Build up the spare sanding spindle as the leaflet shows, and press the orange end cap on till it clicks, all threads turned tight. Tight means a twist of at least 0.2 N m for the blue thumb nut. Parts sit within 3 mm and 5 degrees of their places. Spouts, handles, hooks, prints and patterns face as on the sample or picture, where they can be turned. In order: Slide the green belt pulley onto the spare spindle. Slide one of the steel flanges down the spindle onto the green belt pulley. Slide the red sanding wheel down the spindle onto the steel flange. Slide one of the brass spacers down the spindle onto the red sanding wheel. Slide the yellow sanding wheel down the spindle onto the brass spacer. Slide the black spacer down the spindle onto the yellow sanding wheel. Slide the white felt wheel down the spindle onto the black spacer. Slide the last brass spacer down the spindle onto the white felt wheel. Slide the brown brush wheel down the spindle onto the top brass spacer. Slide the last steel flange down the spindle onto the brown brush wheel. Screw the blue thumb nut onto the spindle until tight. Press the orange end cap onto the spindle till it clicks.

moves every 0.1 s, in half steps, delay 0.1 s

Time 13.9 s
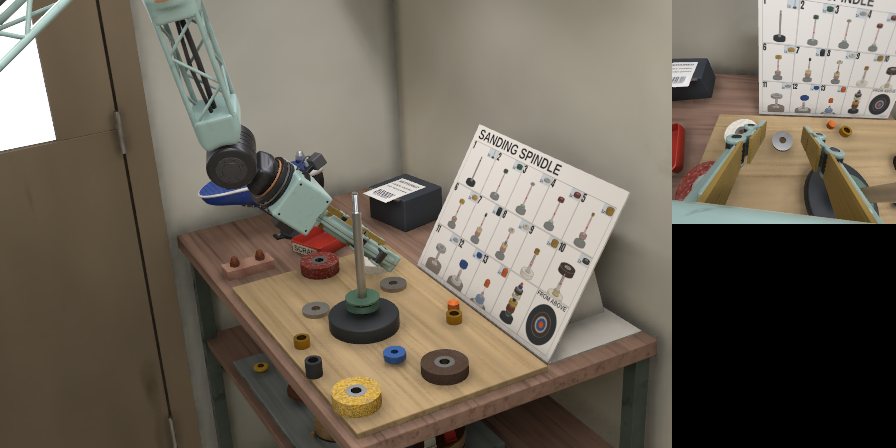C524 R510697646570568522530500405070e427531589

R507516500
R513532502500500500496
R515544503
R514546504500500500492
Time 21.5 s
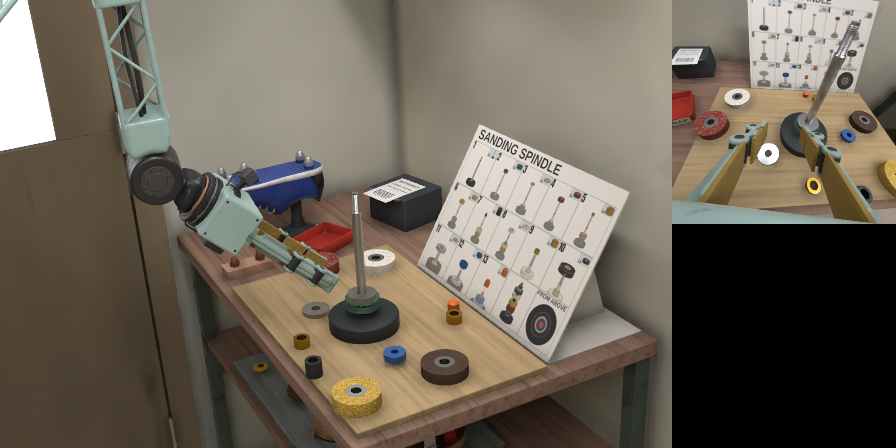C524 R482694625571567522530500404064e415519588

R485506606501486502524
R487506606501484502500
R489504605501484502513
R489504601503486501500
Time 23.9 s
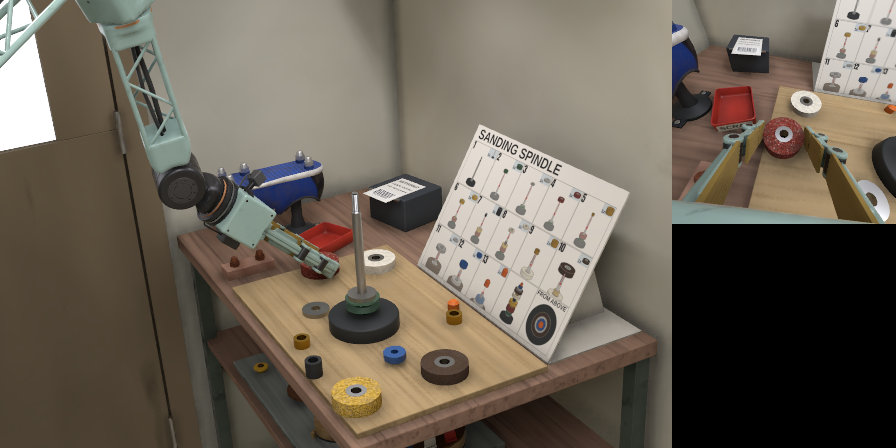C524 R480710669565568534546500411075e409542603

hold
R500500500500500500494
hold
hold
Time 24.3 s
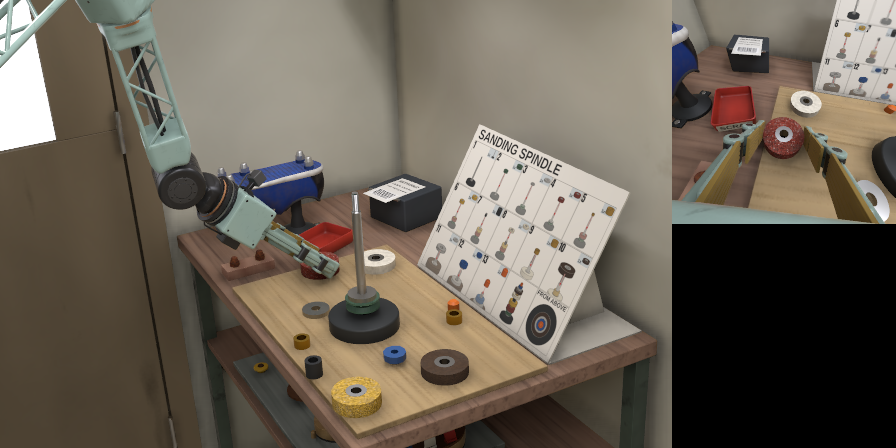C524 R480710669565568534546500411074e409542603

R500482500
R501462497
R503436485498504501500
R507420473
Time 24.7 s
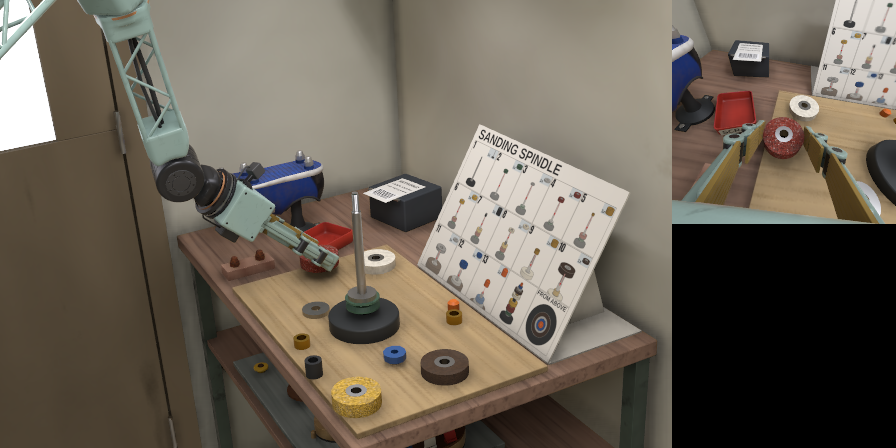C524 R480705668565568534546500411074e409538602

R508410458498506501500
R510408448500508500500
R512410445500508500500
R513410442497508499500
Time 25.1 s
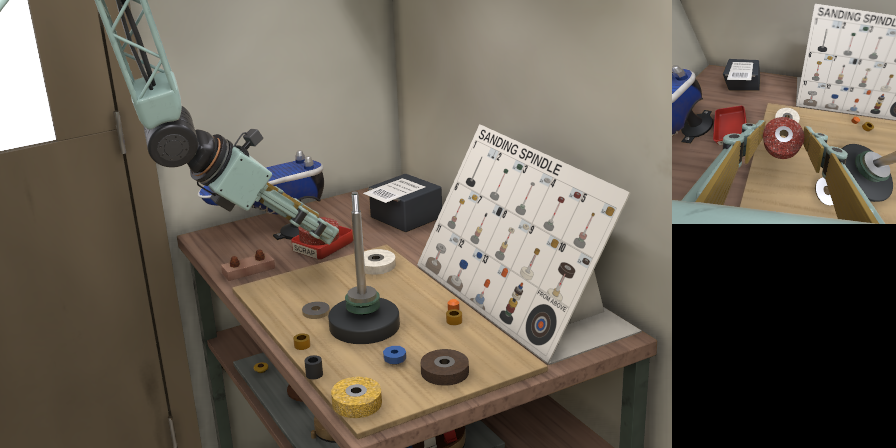C524 R482685659566568532542501409074e408521593

R512412440497508499500
R511412438497510499500
R512410440497510499500
R514412441498510501500
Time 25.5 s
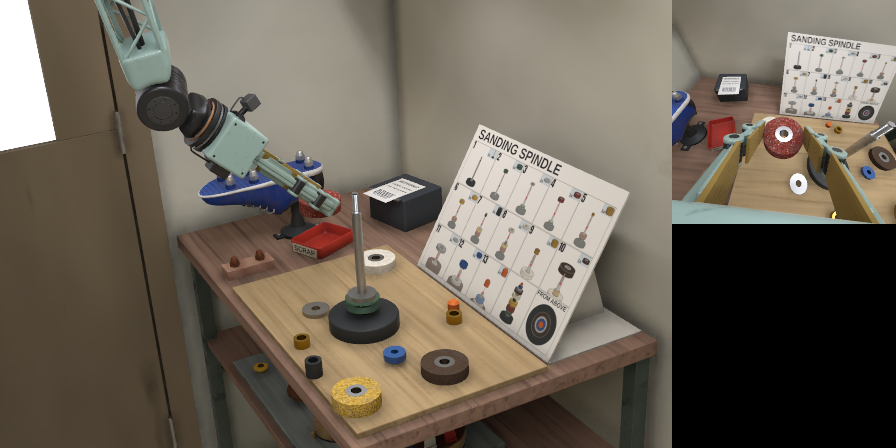C524 R484666646568568528538501408074e406503580

R519416436498510501500
R524420433499508498500
R530430427499508498500
R540446422497508499500
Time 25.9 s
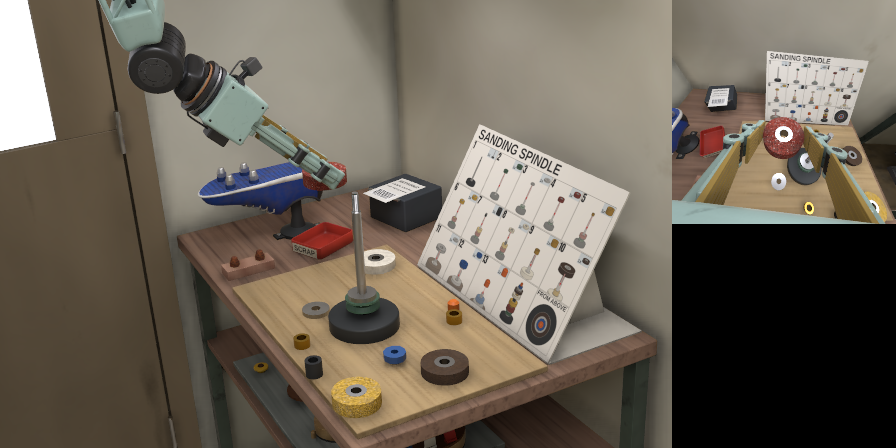C524 R488648632569568525533501406074e404487566

R547470422497508499500
R548492426
R539506448499506498500
R525512467
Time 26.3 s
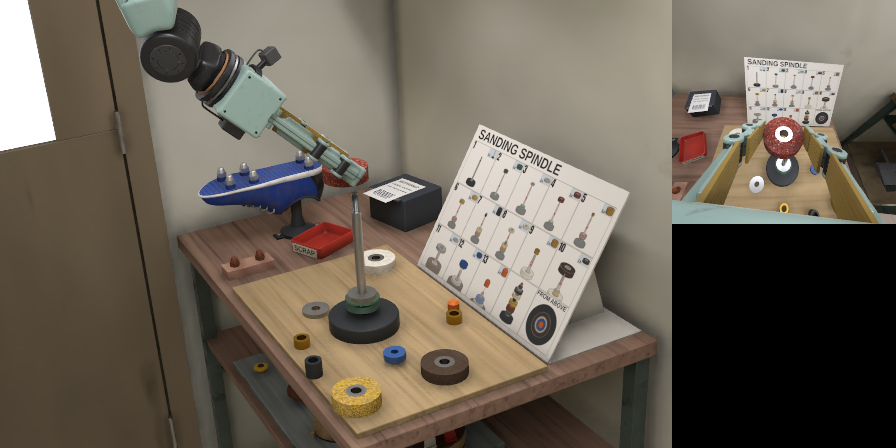C524 R498643616569568522530500405074e408479554

R511510487
hold
hold
hold
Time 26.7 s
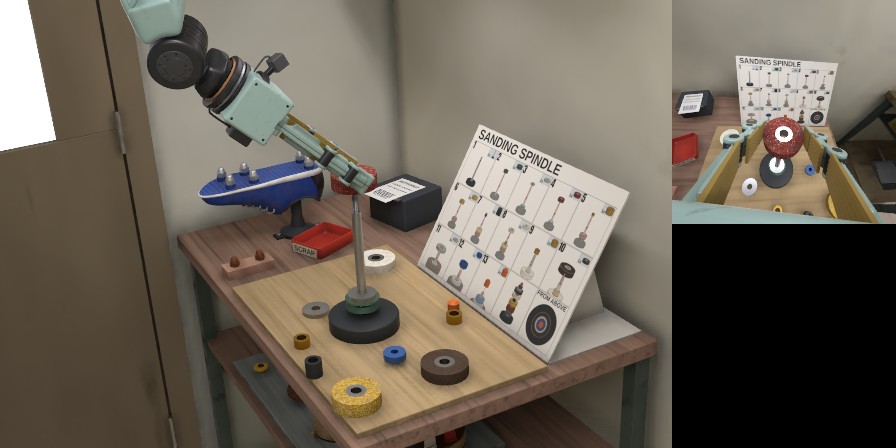C524 R500644613570568521528500404074e411480553

R500512500
R500524500
R501534502502500499500
R500538500
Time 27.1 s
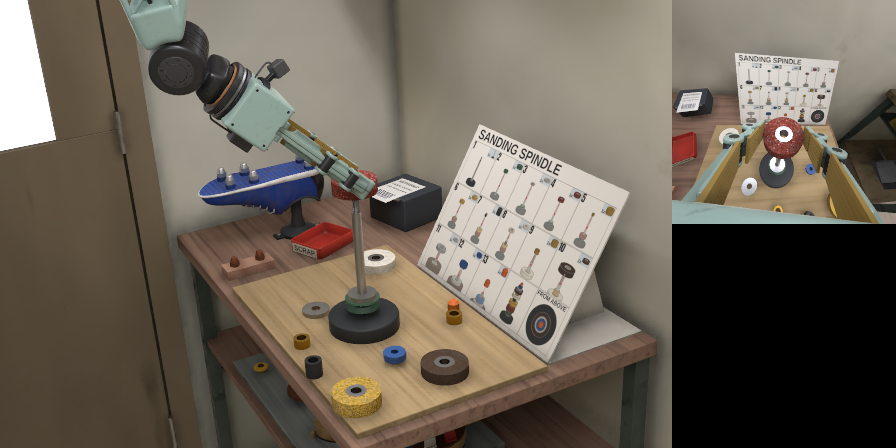C524 R500648613570568520528500404074e412482555

R500536500
R499540498
R499548498
R500558500
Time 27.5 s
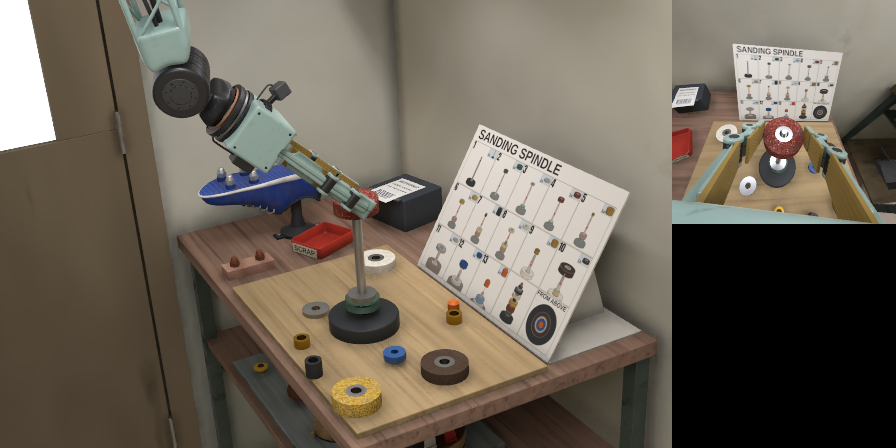C524 R500656613570568521528500404074e416488560

R501574502
R498586501
R500592500
R500590500
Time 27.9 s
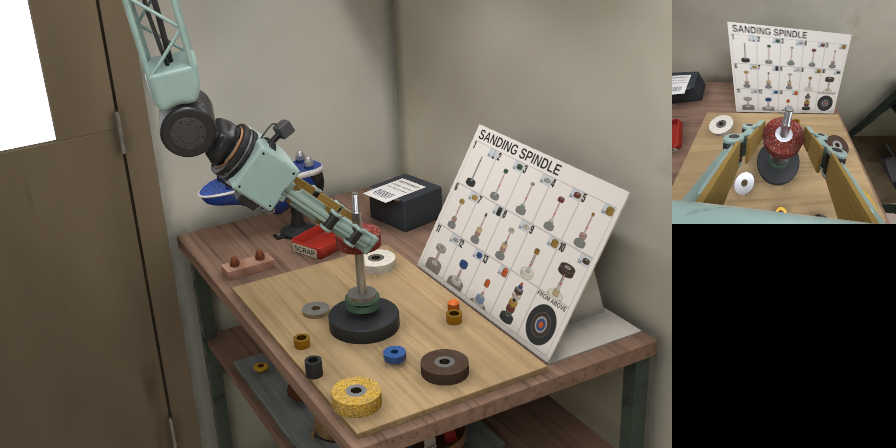C524 R500673613571568521528500404074e422500569

R500584500
R500574500
R500552500
R500532500498500504515
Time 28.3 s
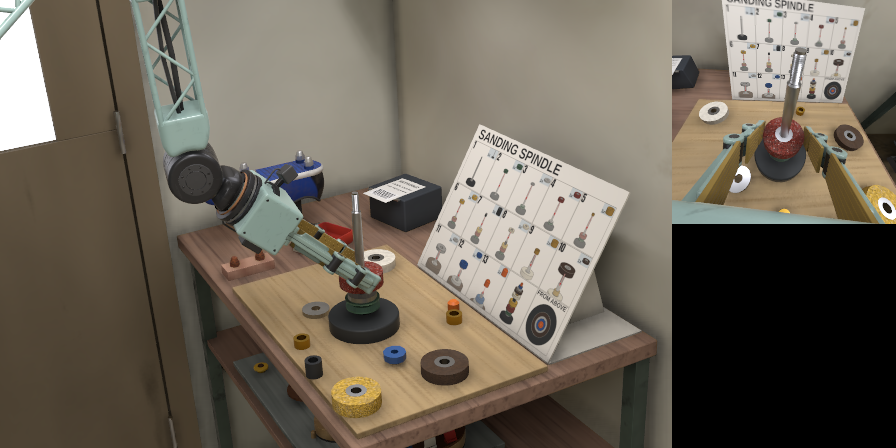C524 R500691613571567521528501404074e428516578

R500514500
hold
R500500500500500500500
hold
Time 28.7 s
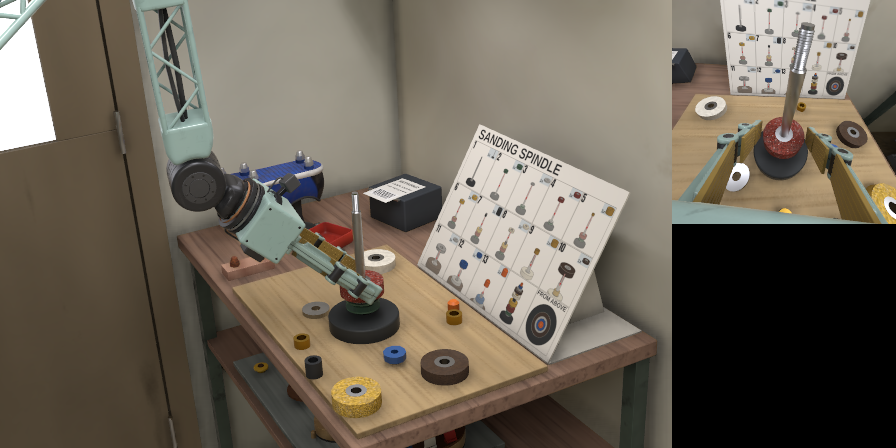C524 R500694613570568521528500404090e430520580

hold
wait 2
R489492497
R480482493
R472474491
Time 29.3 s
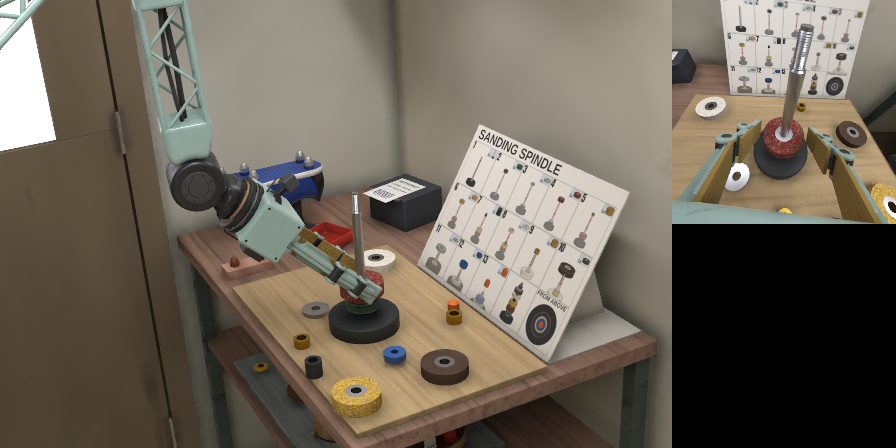C524 R499693613570568521528500404090e429519580

R465478488
R451494480499500503500
R439508470498500504500
R431520464498500504500
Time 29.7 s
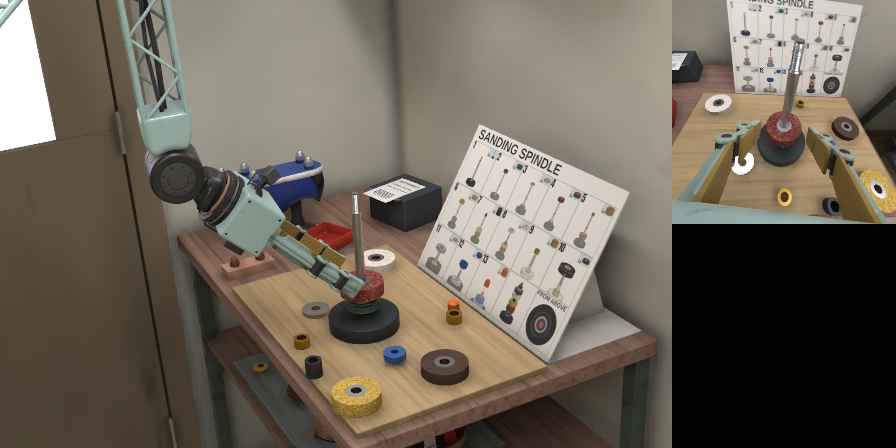C524 R491689610570568521529500404090e424514579

R425526462499500505465
R431524464499500505500
R441522469497500506460
R459518480498500504460
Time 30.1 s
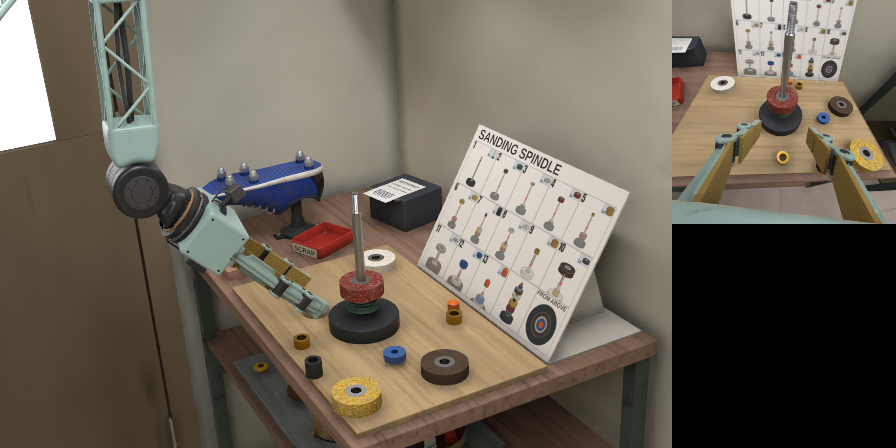C524 R476693602568571521529501404089e419516584

R477516488498500504470
R490510494
hold
R500502500
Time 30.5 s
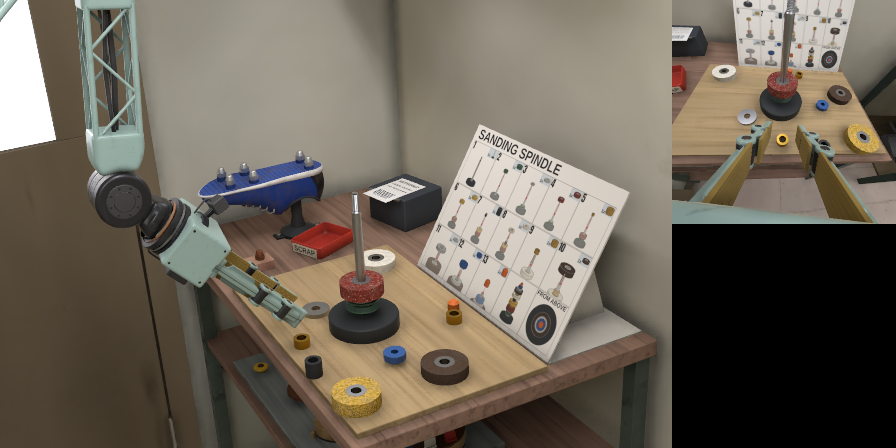C524 R469697599566572521530500405048e417518586

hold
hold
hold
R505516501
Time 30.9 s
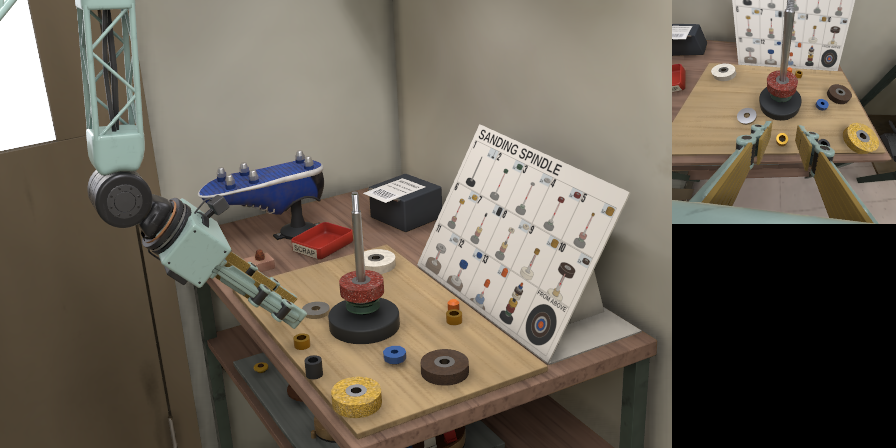C524 R469697599566573521530500405048e417518586

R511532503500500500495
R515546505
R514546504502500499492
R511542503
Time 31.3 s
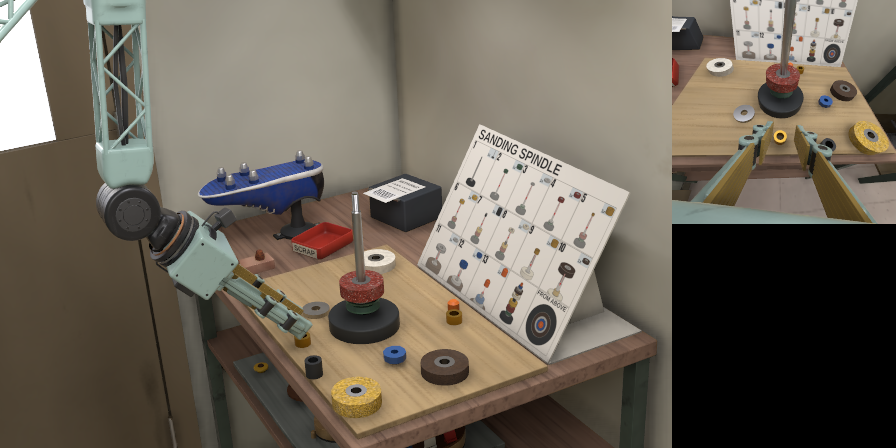C524 R472704600566573520529500404040e420524588

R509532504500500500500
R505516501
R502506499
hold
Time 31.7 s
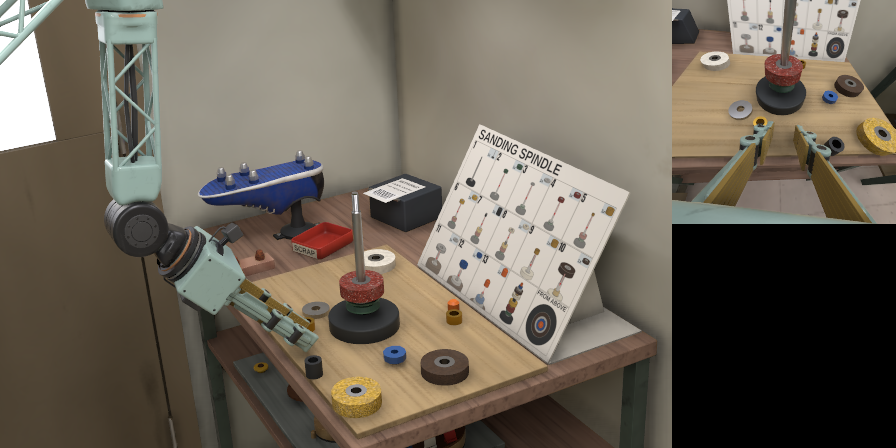C524 R473710600566572520529500404040e422531591

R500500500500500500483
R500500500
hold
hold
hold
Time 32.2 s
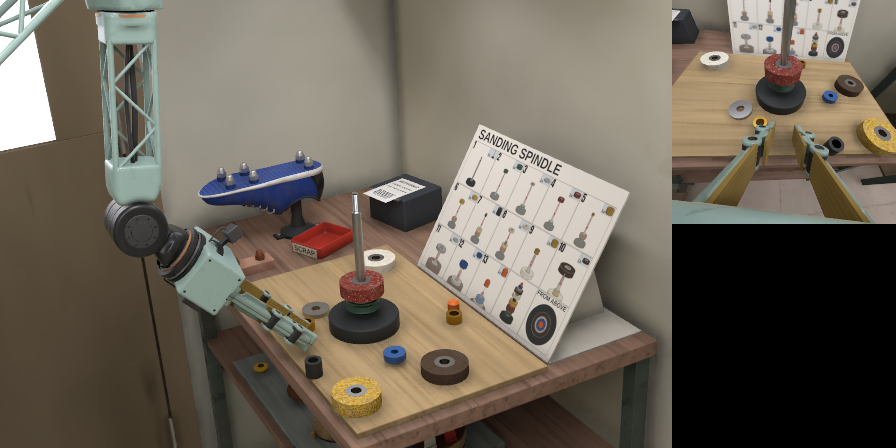C524 R473710600566572520529500404029e422531591

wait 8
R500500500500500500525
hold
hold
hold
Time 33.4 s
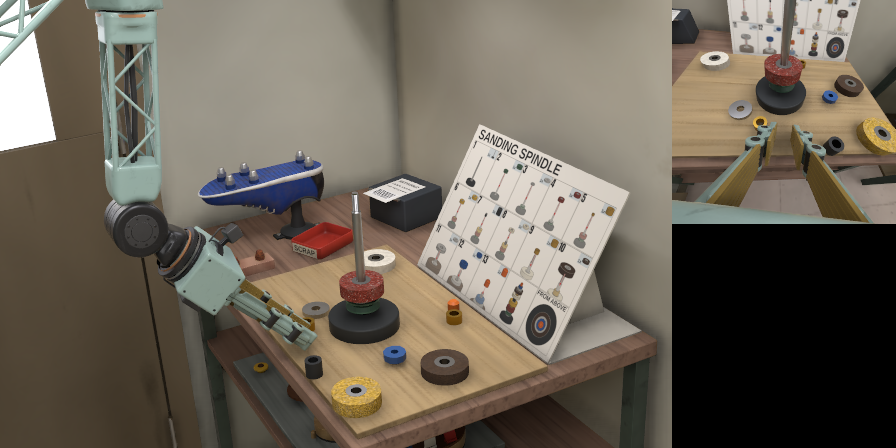C524 R473710600566572520529500404035e422531591

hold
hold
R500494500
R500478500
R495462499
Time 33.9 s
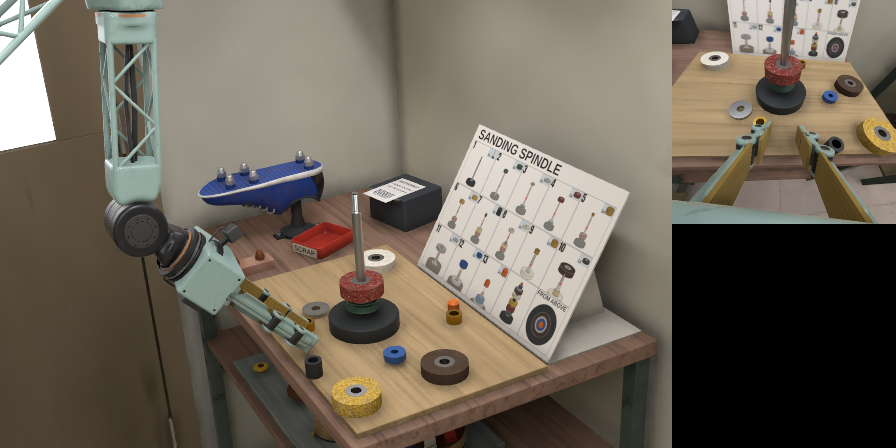C524 R473709600566572520529500404048e422531591

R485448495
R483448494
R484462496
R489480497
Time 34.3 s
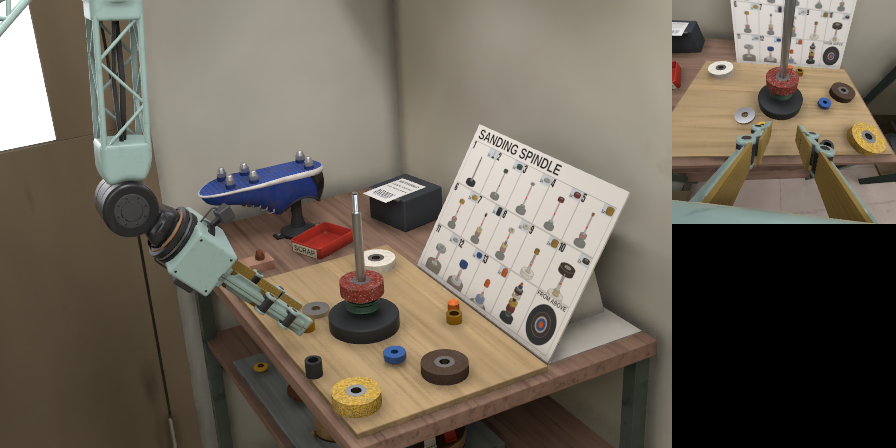C524 R471699599566572521530500404048e418520587

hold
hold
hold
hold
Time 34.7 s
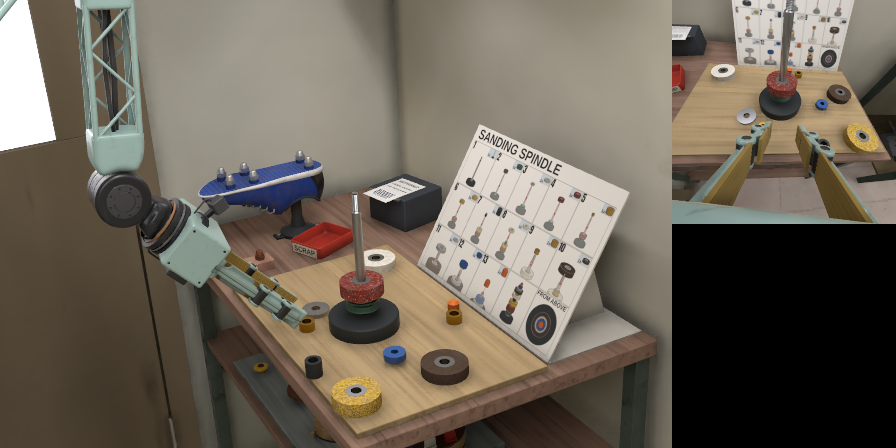C524 R469697599566572520529500404048e417518586

R501496513500498500500
R504494530500498500491
R506496547500496500500
R508500558501494497489
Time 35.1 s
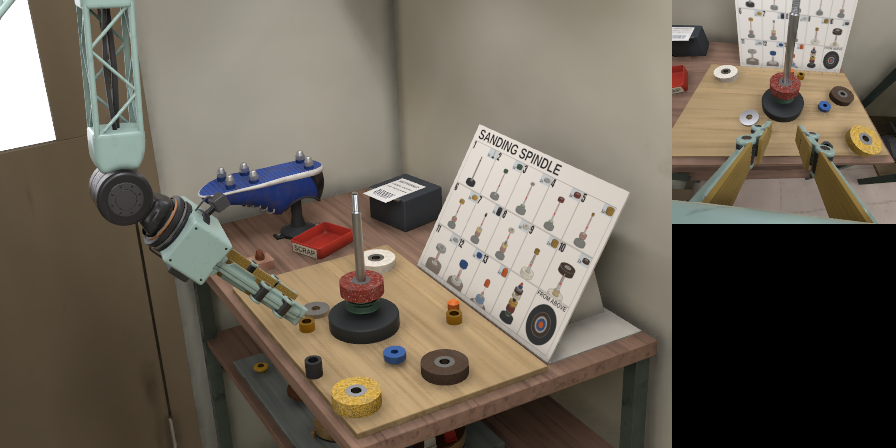C524 R470696602566572521530500405047e416517586

R510502550
R506504531
R504504514
hold
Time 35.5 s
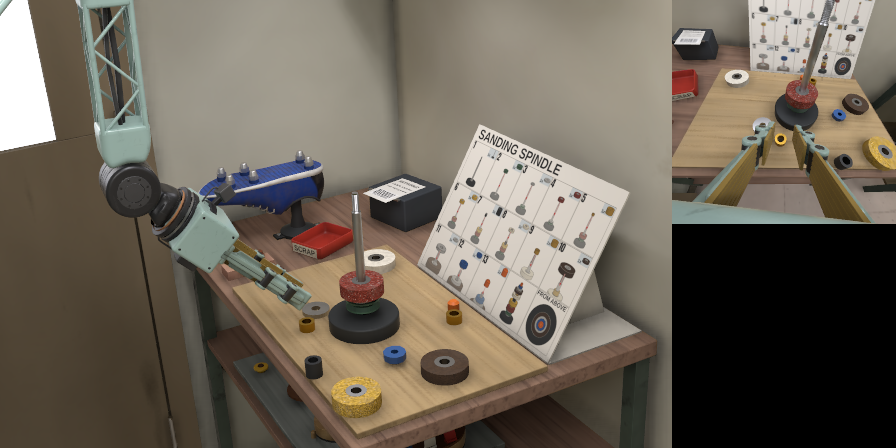C524 R472697612566572522532499405036e413518588

hold
R500498500500498500500
hold
hold
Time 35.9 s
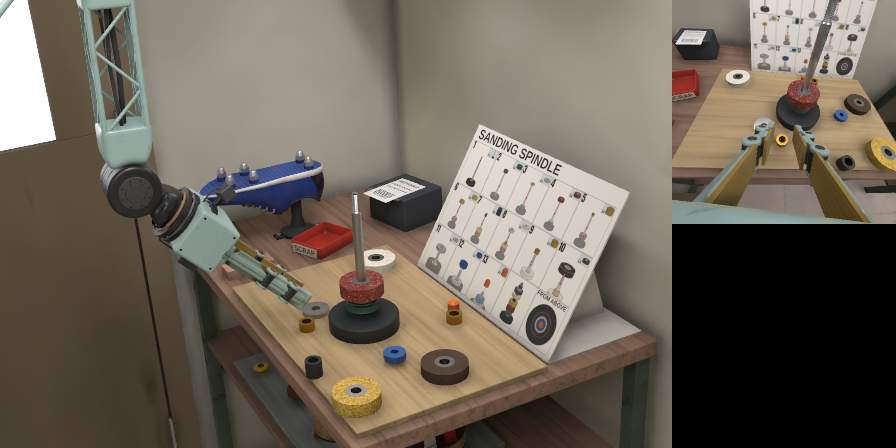C524 R472697612566571523533500406036e413518588

R505516501
R508534502
R512546505
R512546505
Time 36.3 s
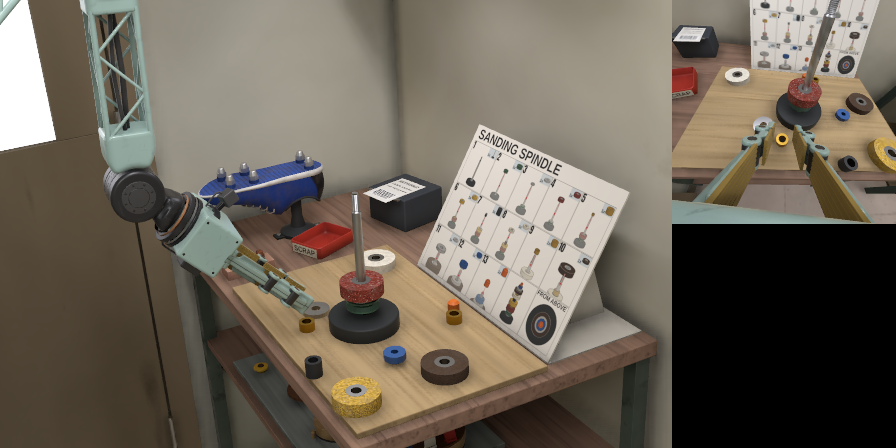C524 R473700613566572523533500406036e415522590

R511540503
R510532501
R505516501
hold
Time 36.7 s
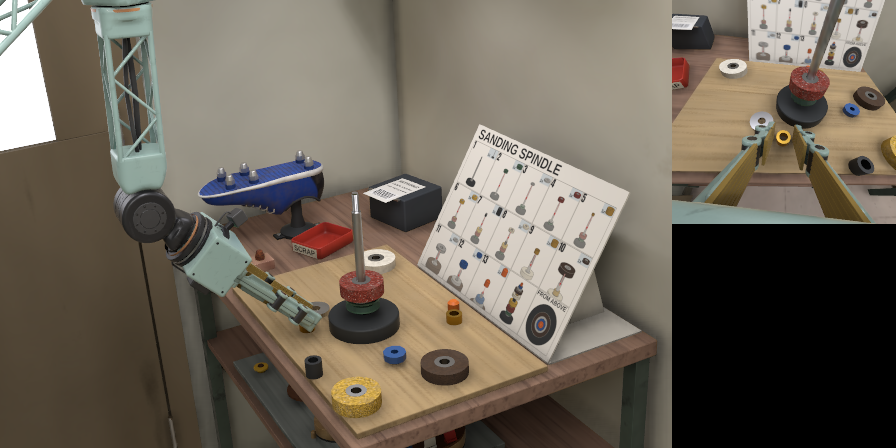C524 R475709614566571523533499406036e419530593

hold
R500500500500500500487
hold
hold
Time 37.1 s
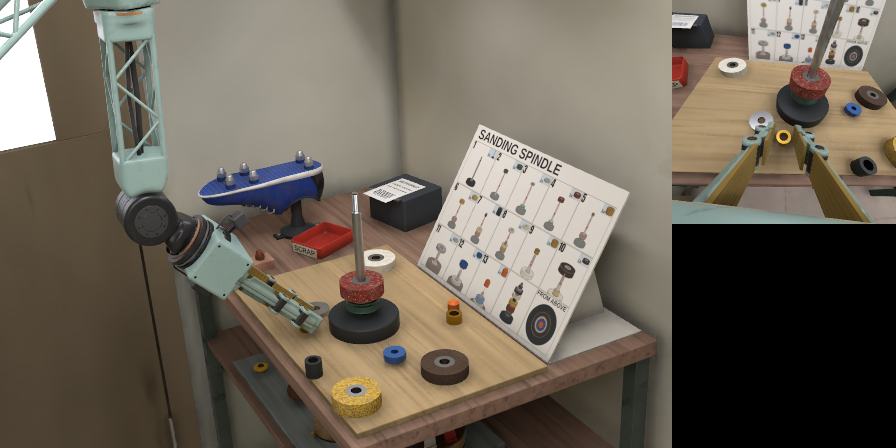C524 R475710614566571523533500406036e419531593

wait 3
R500500500500500500495
hold
hold
R500484500
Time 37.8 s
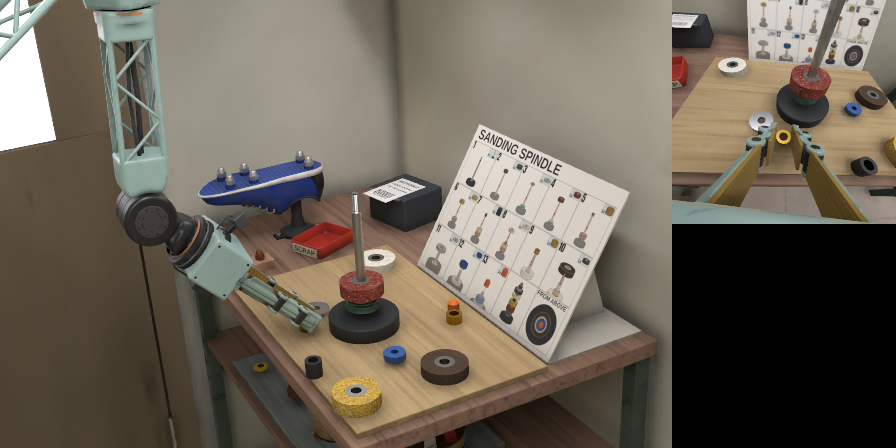C524 R475710614566571523533500406026e419531593

R500466500
R503444498501502502500
R509426499
R513412499500506500500
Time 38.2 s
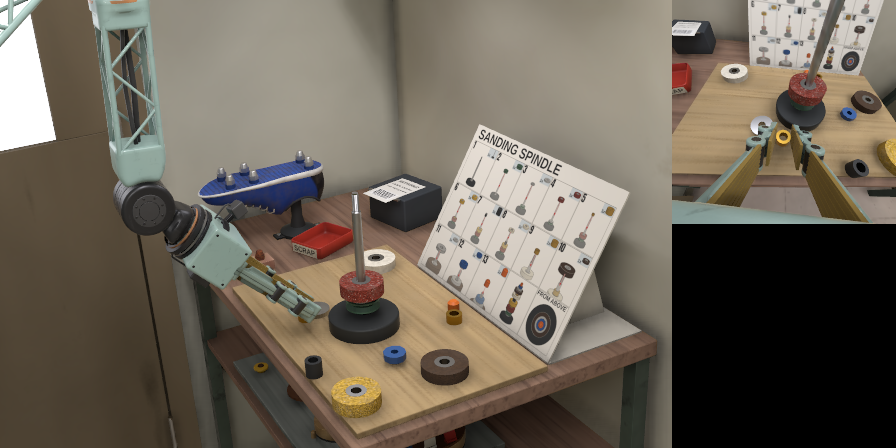C524 R476703614566571523533500406026e418525590

R519406501500506500500
R522404499500508500500
R523404496499508498500
R520404495499508498500
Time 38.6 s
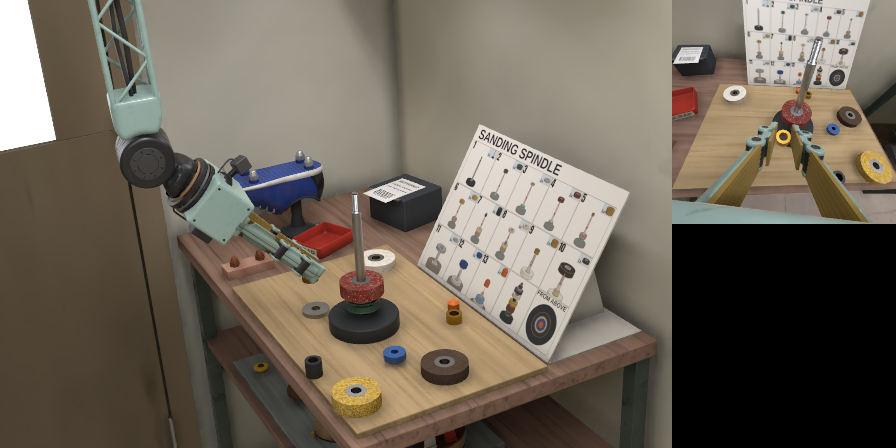C524 R479683613567572521529501404026e414506579

R523406496499508498500
R524406493499508498500
R525406495500508500500
R531408494500506500500
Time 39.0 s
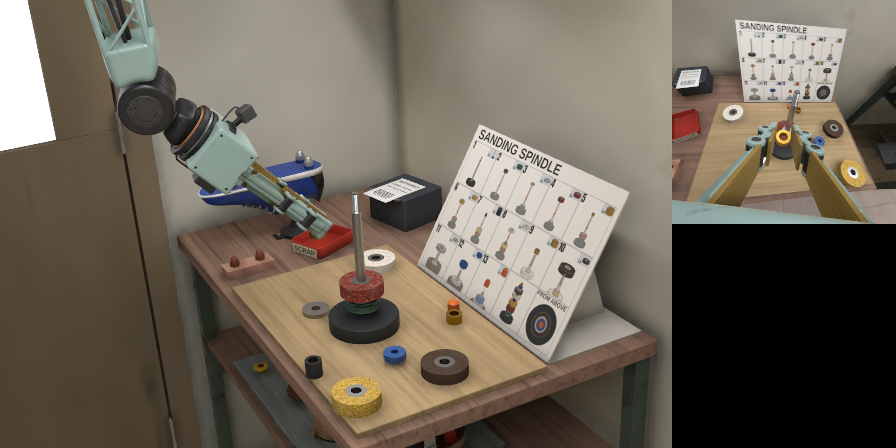C524 R484662612568572517524500403026e409489566

R542416497499506498500
R553438504501506497500
R559464510
R550488511501504497500
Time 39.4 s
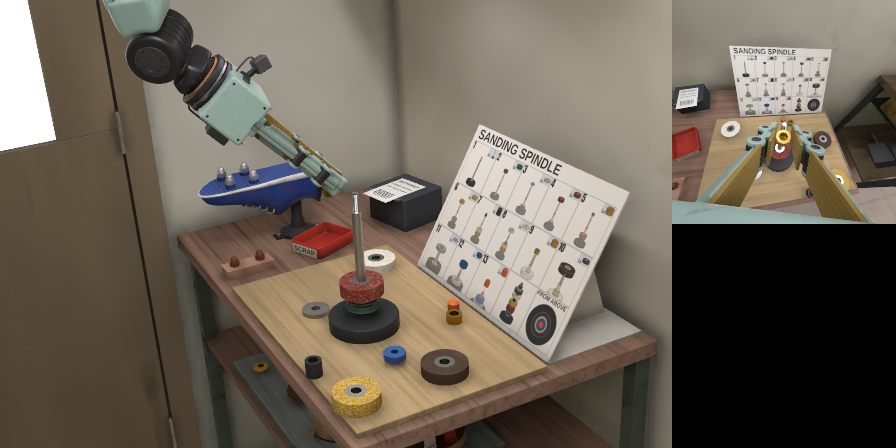C524 R493645612568572514520500402026e407479555

R532504507
R514506504
hold
hold
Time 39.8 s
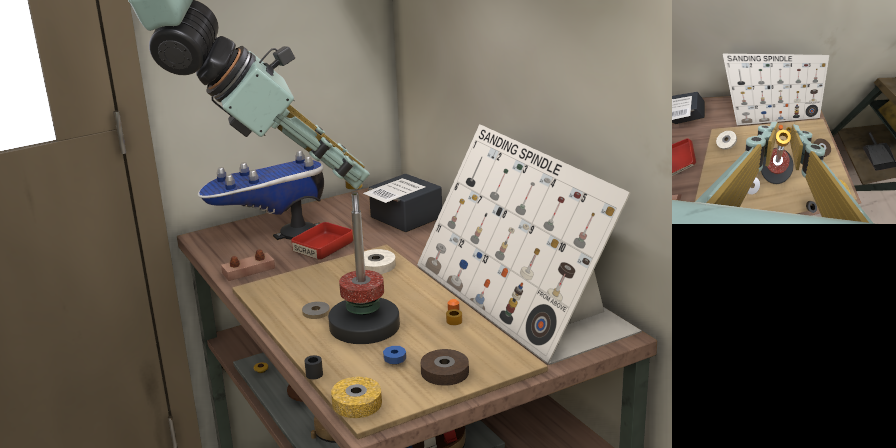C524 R501644613569572512518500402026e410480555

hold
R501514502
R501526502
R501538502
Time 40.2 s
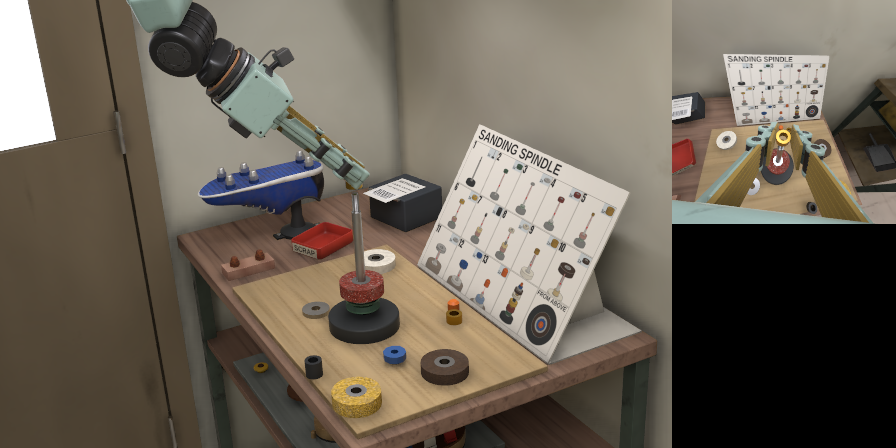C524 R500645613569572513518500402026e410481555

R500540500
R500538500
R500544500
R500556500
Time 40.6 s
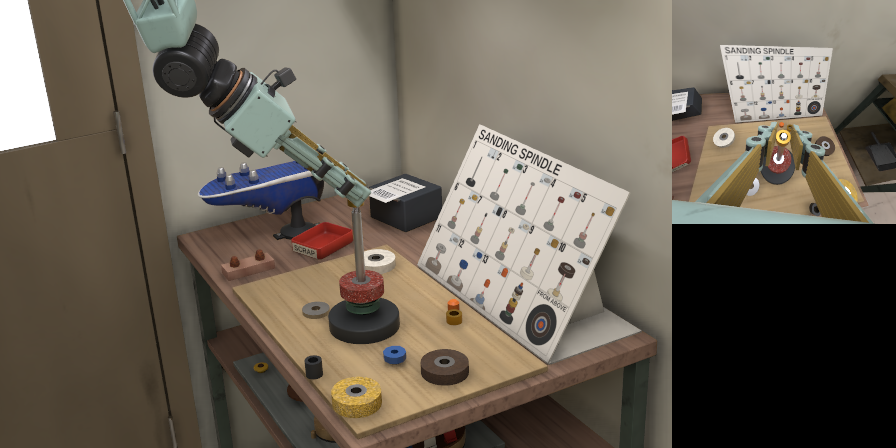C524 R501653613569571513518500402026e413487560

R498570501
R500586500
R500592500
R500592500
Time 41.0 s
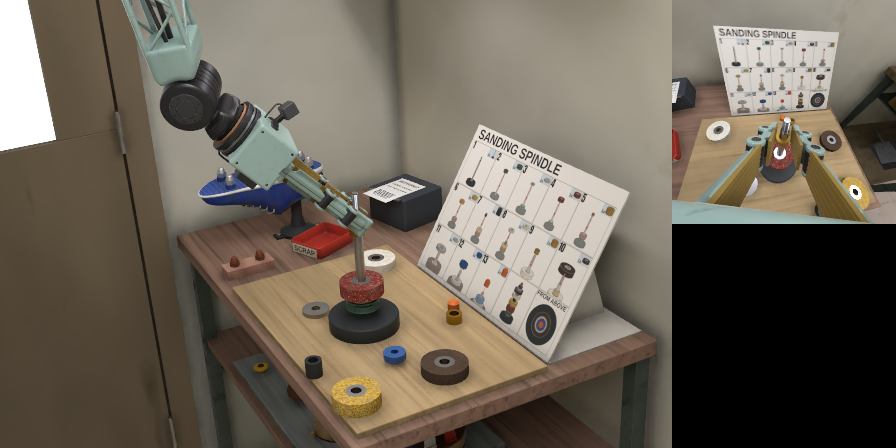C524 R500668613569571513518500402026e419497568

R498582501
R498560501
R500536500498500501515
R500514500
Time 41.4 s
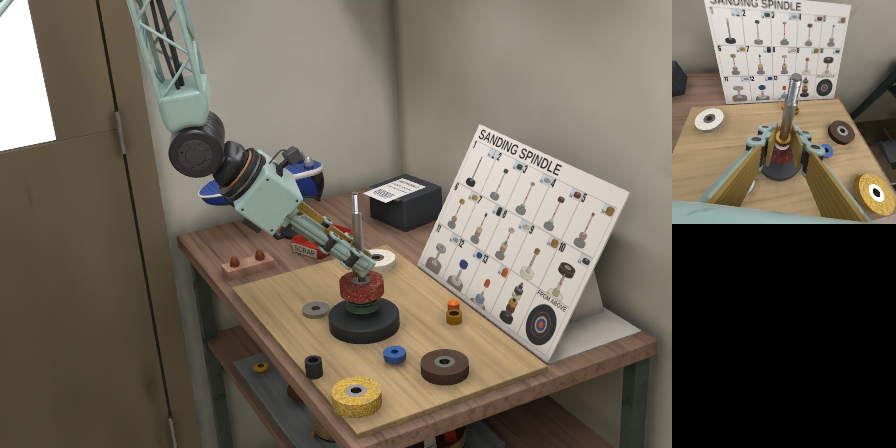C524 R501686613569571513518501402026e425512577

hold
R499502498
hold
hold
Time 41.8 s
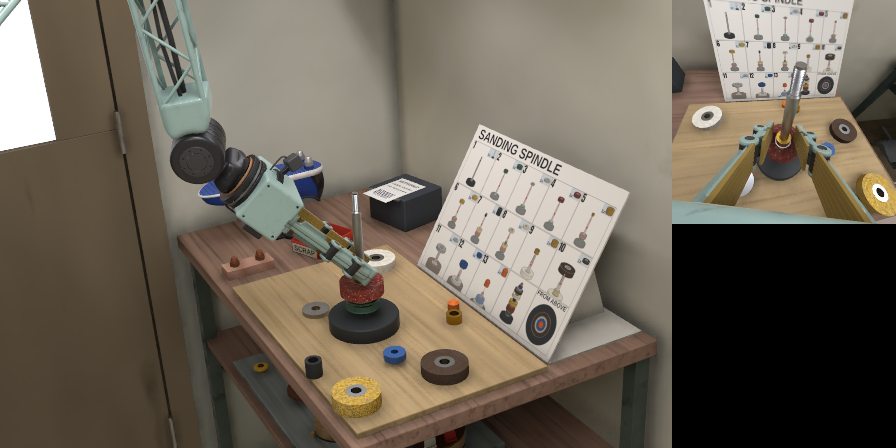C524 R500687614569571513518500402042e425513578

hold
R490488499
R479478496
R469474495
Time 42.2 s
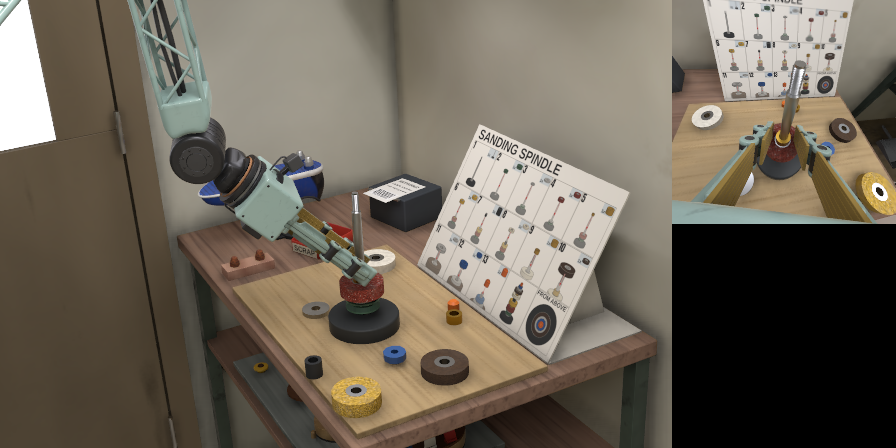C524 R500687613569571513518500402042e425512577

R465480492
R458494478500504500500
R455510461500506500500
R466522437498508501500
